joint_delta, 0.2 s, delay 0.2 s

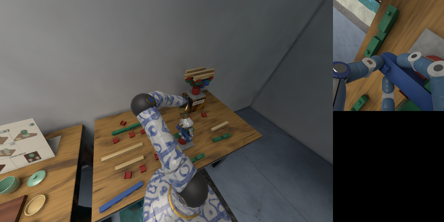R joints -20 55 -63 110 28 73 -57, 322 -184 146, -54 2 -84, 84 -1 -54, 25, tips 0 -17 146, 19 10 147, -20 11 146. Torso joints 575. Base. Head -24 45. Camera 14 118 802, 65 -29 -70, -41 -91 0

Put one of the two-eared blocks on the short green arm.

R492483487498484515504522t500485500i510507500m490507500
